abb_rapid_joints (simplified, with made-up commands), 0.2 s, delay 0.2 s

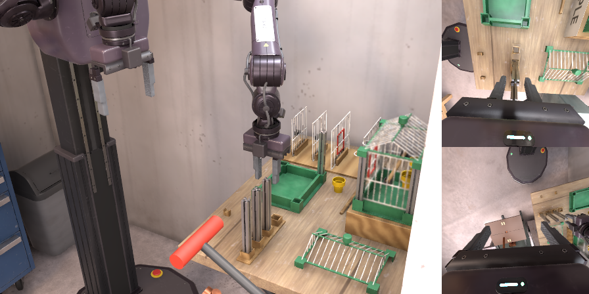R joints 132 46 -116 122 -79 26 162, 404 -184 479, 0 0 -100, 0 100 0, 110. L joints 81 23 -113 74 -63 -2 62, 522 132 188, 1 0 -100, 99 16 1, 40. Torso joints 935. Base. Camera 1199 -756 863, -61 64 -47, 74 67 -4
T_ROB_R: MoveAbsJ [131.6,45.6,-116.5,122.1,-79.1,26.1,162.4], v10, fine, tool0;
T_ROB_R: g_MoveTo 110.0;
T_ROB_L: MoveAbsJ [81.1,22.8,-112.5,74.2,-62.6,-1.6,61.8], v10, fine, tool0;
T_ROB_L: g_MoveTo 39.7;
Set_torso [934.5];
Set_base [0.0,0.0,0.0];

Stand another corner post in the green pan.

T_ROB_L: MoveAbsJ [77.3,20.5,-113.6,69.0,-59.4,-2.1,59.6], v150, fine, tool0;
T_ROB_L: g_MoveTo 0.0;
Set_base [0.0,-0.1,0.0];
